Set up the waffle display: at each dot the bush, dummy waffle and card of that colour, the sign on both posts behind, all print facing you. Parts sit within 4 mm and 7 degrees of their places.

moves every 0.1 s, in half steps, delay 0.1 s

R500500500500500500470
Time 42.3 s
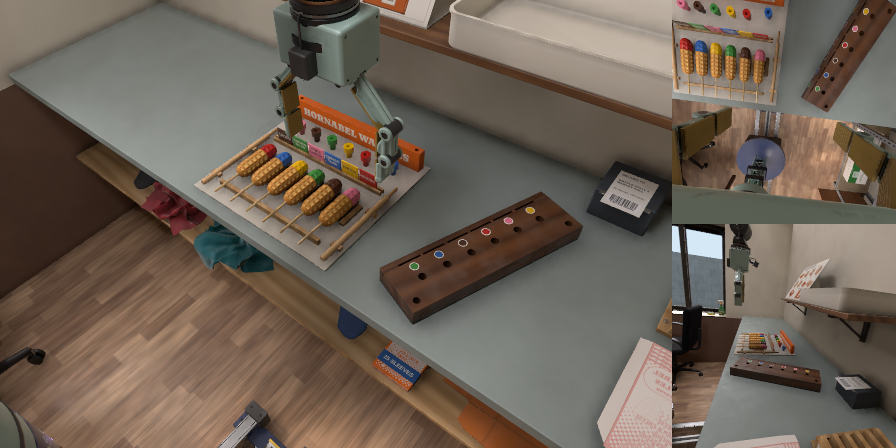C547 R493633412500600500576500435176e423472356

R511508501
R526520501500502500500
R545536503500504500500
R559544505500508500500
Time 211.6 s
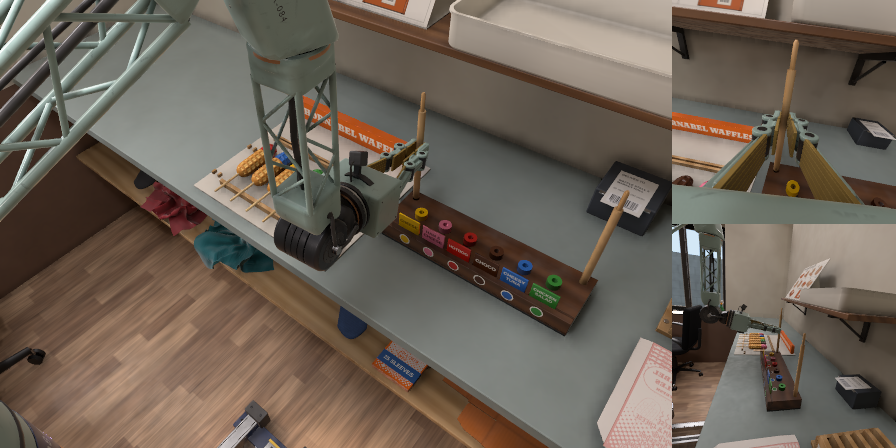C547 R529665448556521580582500443012e476529376

R500508500
R500506500
R498504499
hold
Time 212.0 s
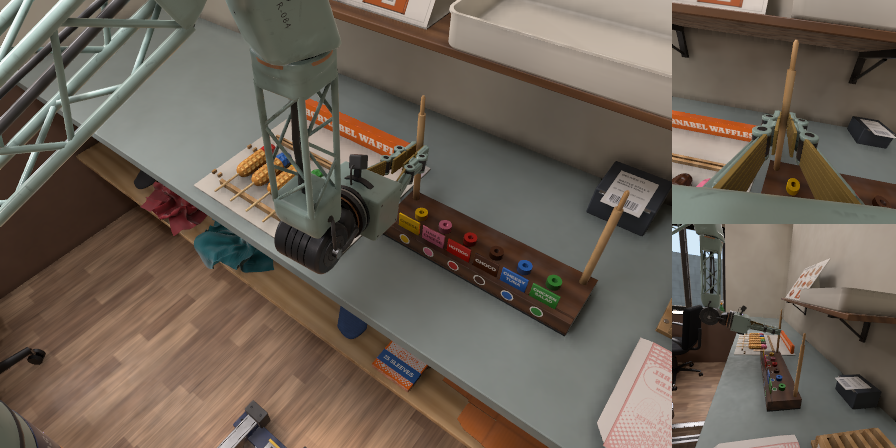C547 R529666448556521580582500443012e477530377

hold
R500500500
R500502500
R500510500
R500518500
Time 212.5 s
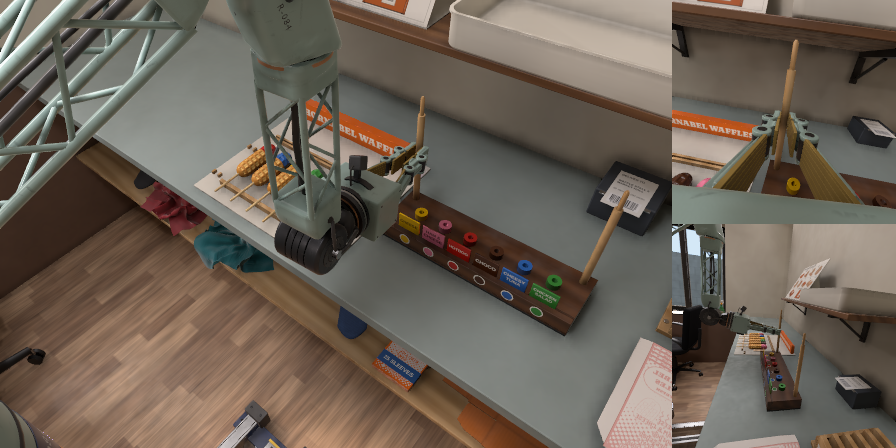C547 R529667448556521580582500443012e477531377

R500522500
R500522500
R500518500
R500514500
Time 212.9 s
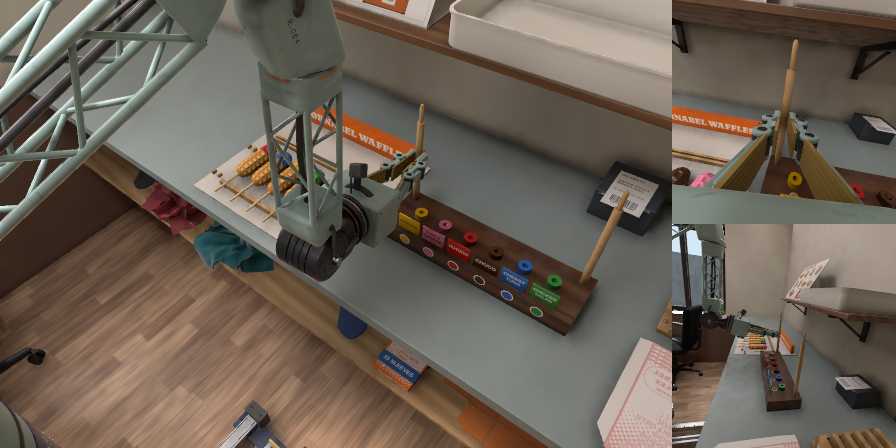C547 R529672448556521580582500443012e479536378

R500508500
R500506500
hold
hold
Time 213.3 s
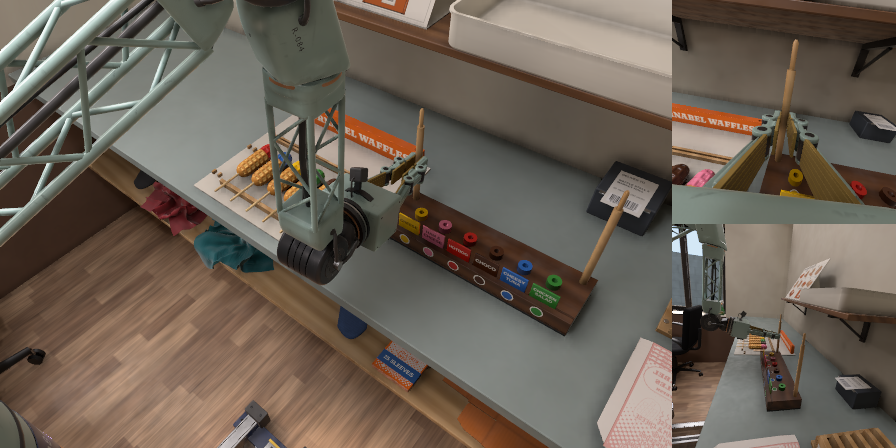C547 R529673448556521580582500443012e480537379

R500500500
hold
hold
R500500500500500500513
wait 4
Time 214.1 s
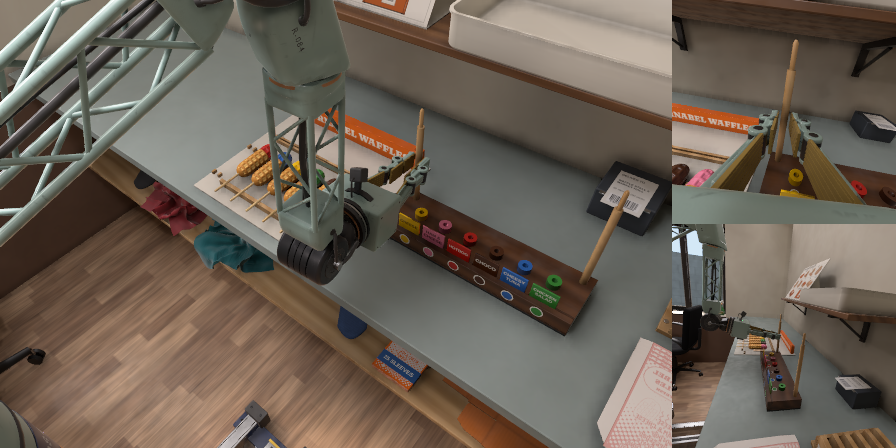C547 R529673448556521580582500443026e480537379

hold
hold
hold
R488492483
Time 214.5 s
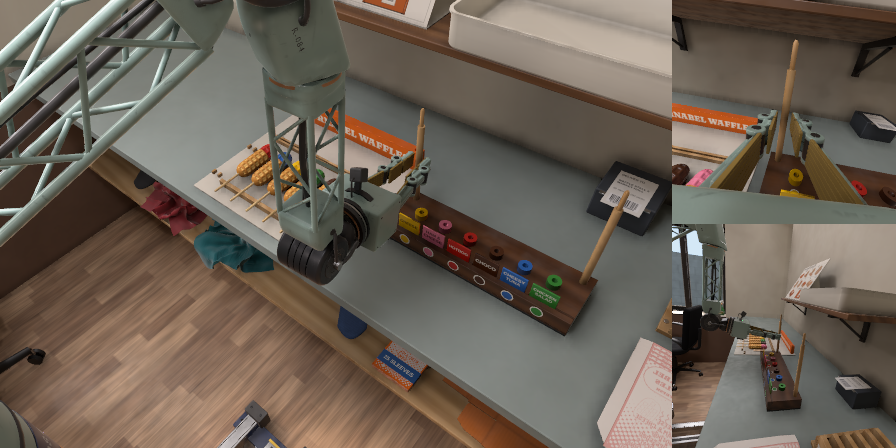C547 R529673448556521580582500443026e480537379

R476484467498500499516
R468478455492502503500
R466482458483502508500
R468488470474502513500
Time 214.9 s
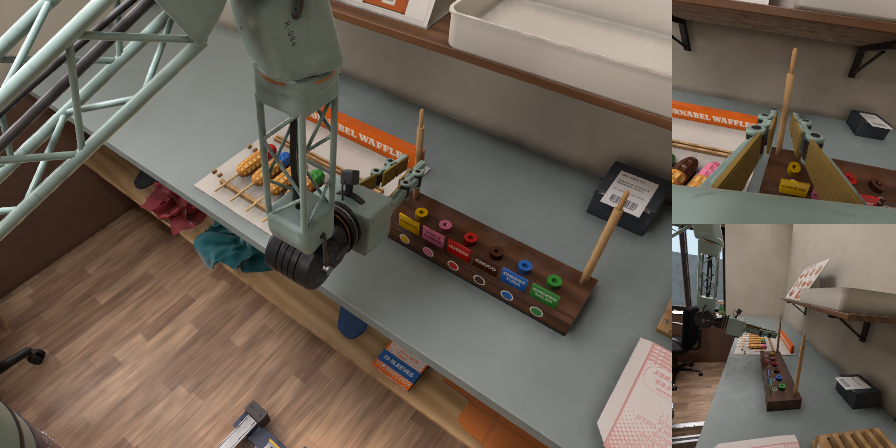C547 R524670442556523579581499442028e478532376

R470498484468500516500
R470506499464500517500
R471510506464500517500
R471512511463502518500
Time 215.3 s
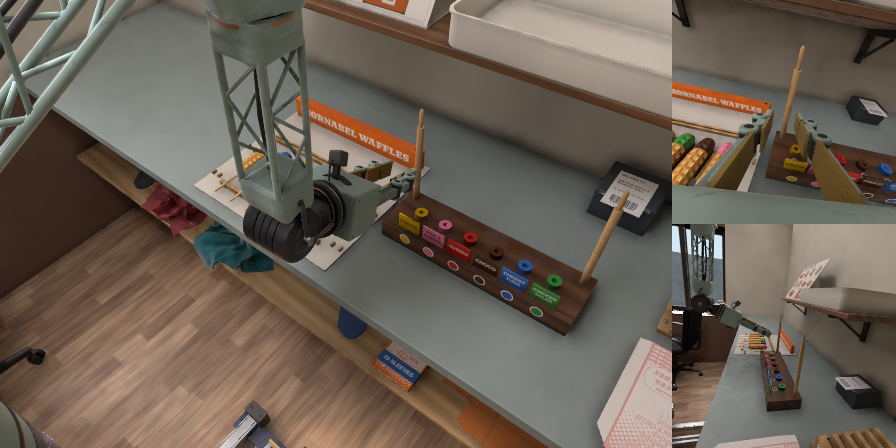C547 R517670438553546571582495442042e463511374

R471512511463502518500
R470510513463502518500
R472512514462502520500
R470512513464502521500
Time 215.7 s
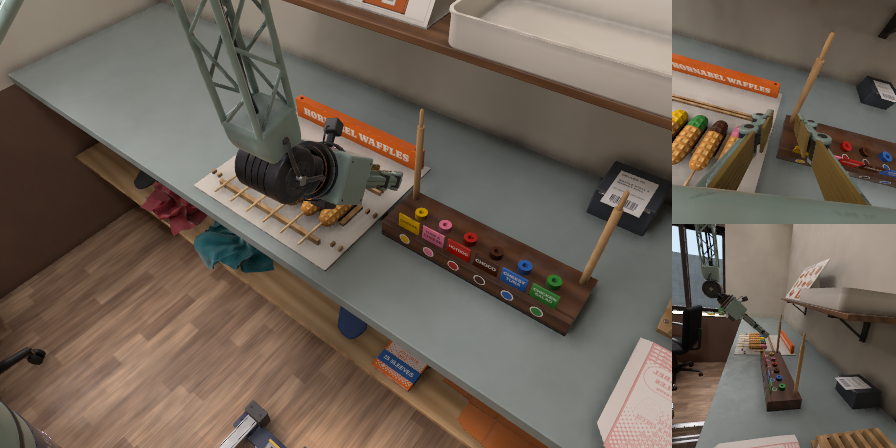C547 R512672440547566559582491443042e452501376

R470510513464504521500
R470512513466504522500
R469512515468504523500
R472514514470504523500
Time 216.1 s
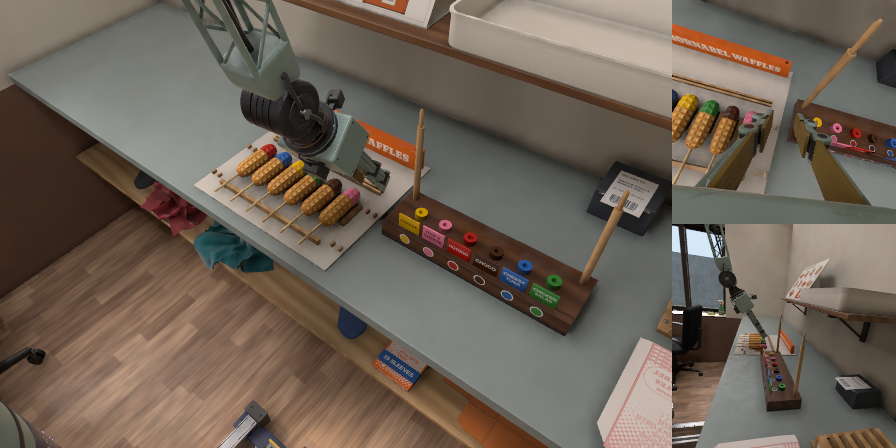C547 R505675444535586537582490444042e439494381

R472514514471504526500
R473512512472506527500
R473512512473506525500
R473514512475506526500
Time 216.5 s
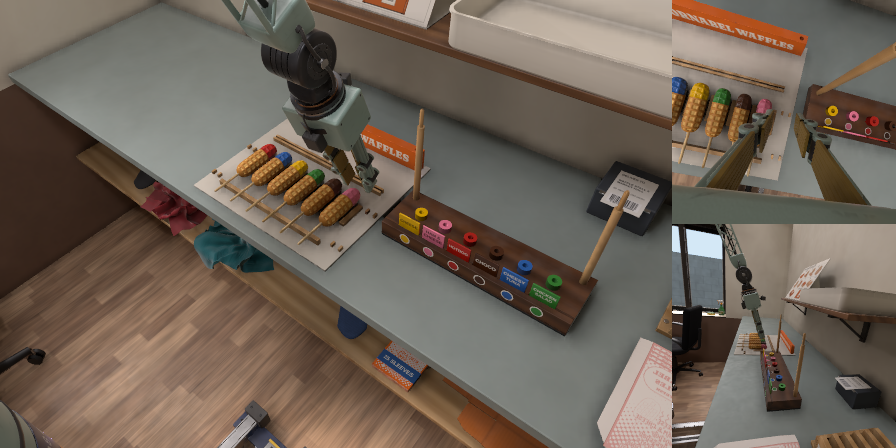C547 R499677447519597517582494442042e438497387

R475516511476506529500
R478518510476506529500
R478522510478506529500
R483528508480506530500
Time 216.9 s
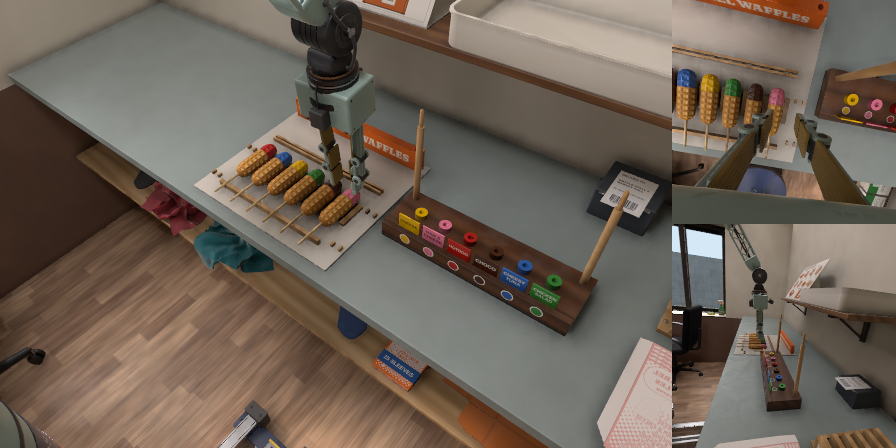C547 R493680449499600499579500439042e442508395

R487532505480506528500
R492534503486506522500
R496532500491504516500
R499520497
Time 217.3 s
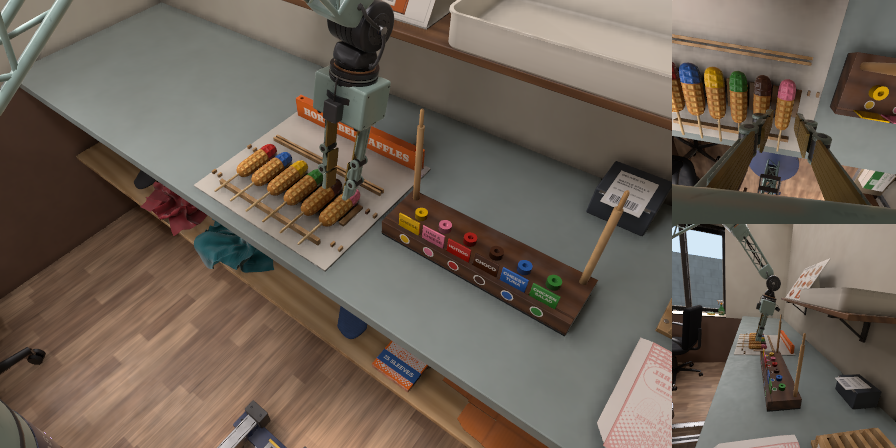C547 R490686451481597487576506436042e450522402

R501510498
hold
hold
R500512500
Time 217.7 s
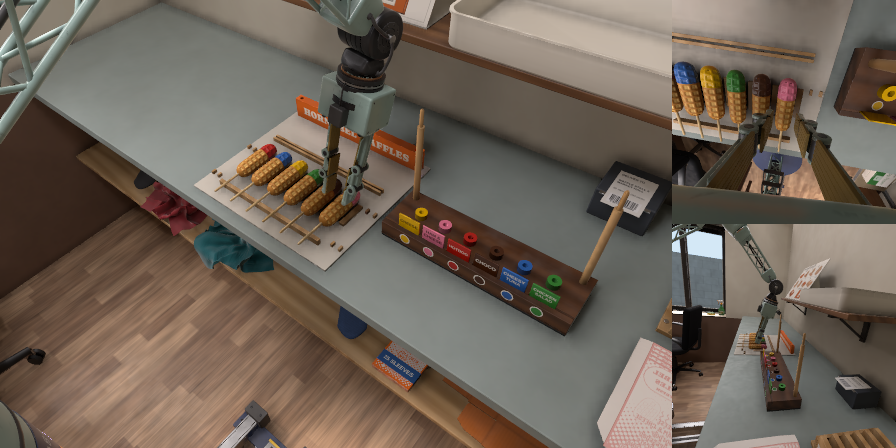C547 R490688450479597486576508435042e451523402

R499524502
R499532502
R499530502
R499526502
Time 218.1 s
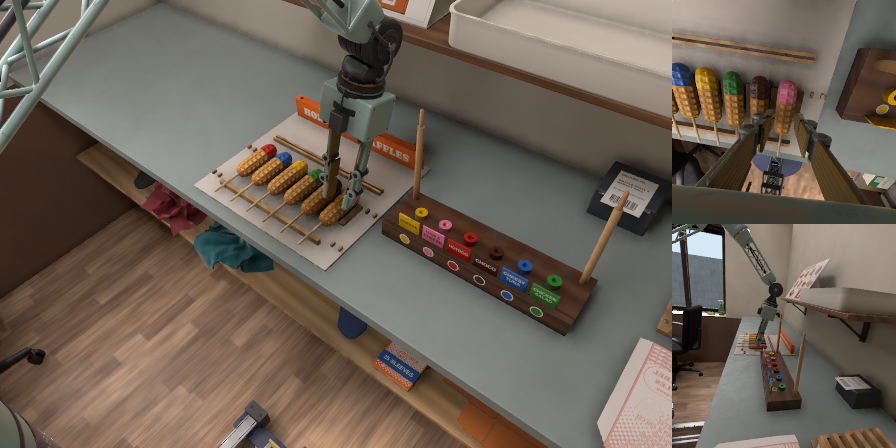C547 R490693451478597486576508435042e452526404

R499524502
R498518499
R498514499
R500508500
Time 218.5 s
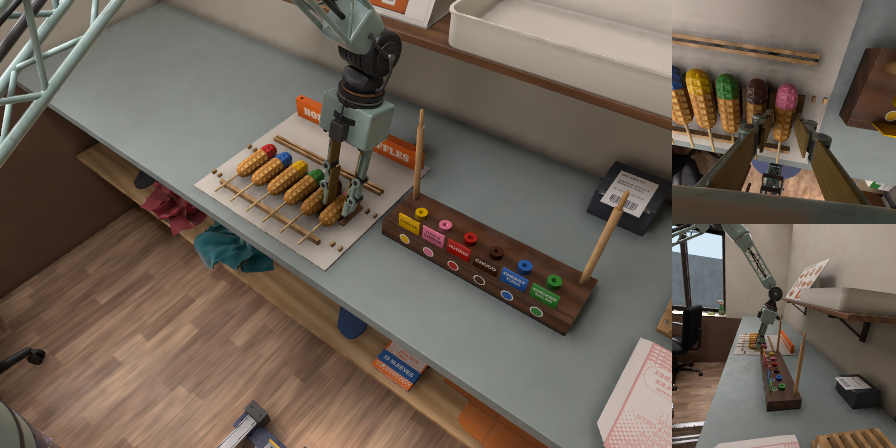C547 R490698451478597486576508435042e453529405

R500506500
R500502500
R500500500500500500492
hold
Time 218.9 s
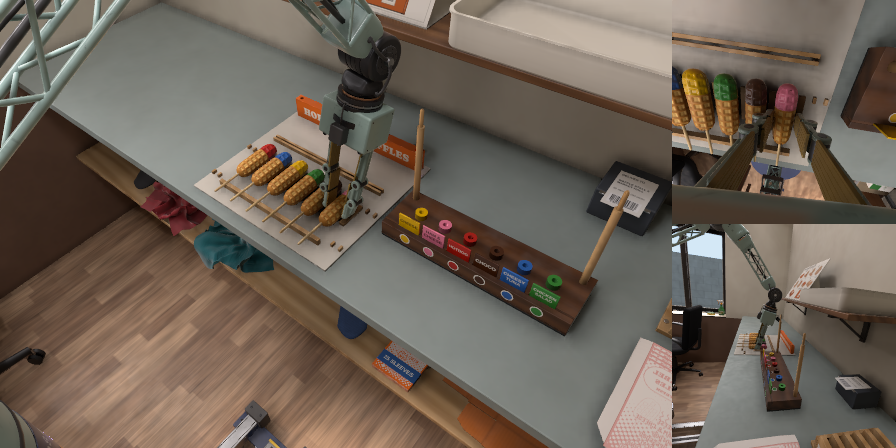C547 R490699451479597486576508435042e453529405

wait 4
R500502500500500500496
hold
hold
R500482500
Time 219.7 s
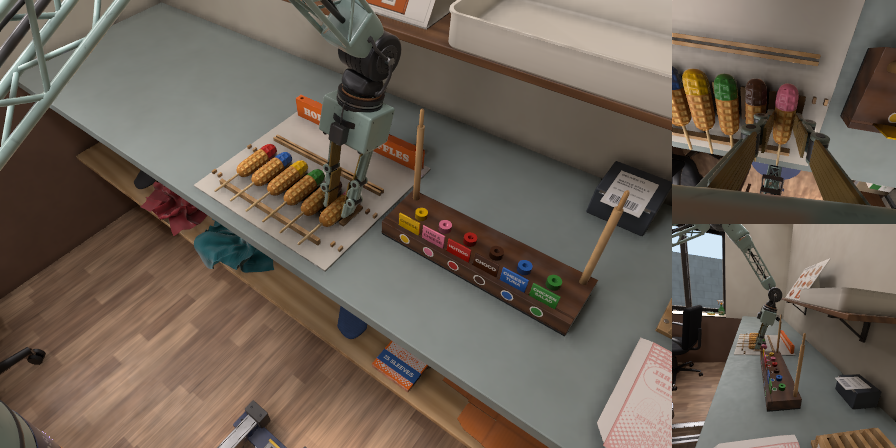C547 R490699451479597486576508435037e453529405

R503462499503500499500
R509438495505498494500
R515428491508498486500
R524432487512496479500
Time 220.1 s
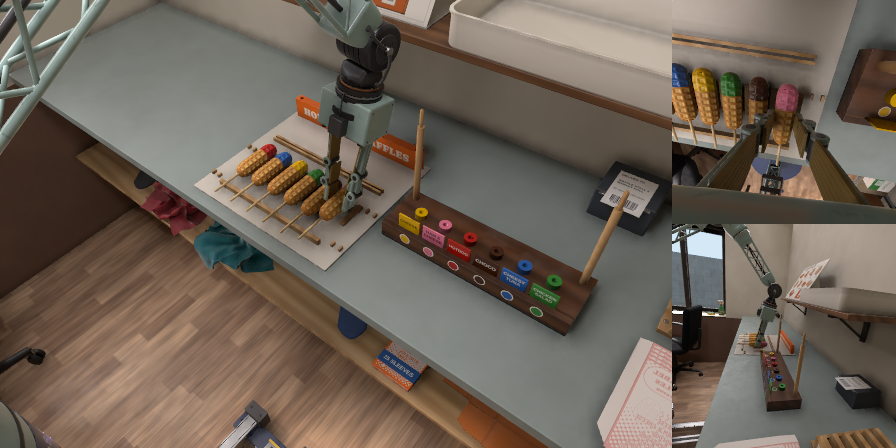C547 R491690450482598489577507436037e449519400

R532448482517494473500
R538460480519494469500
R540464479521494468500
R540464481521494468500
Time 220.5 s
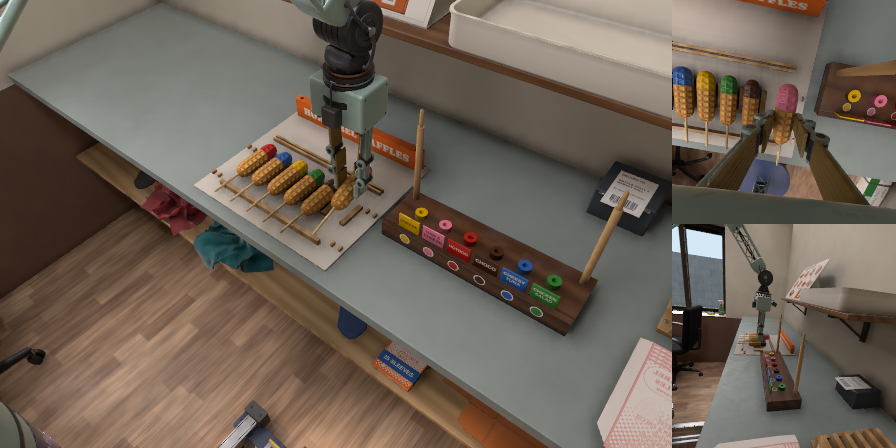C547 R498679446503600502580499439037e442502389

R540464479523494469500
R540462481524494471500
R540462481526494472500
R540460481526494472500
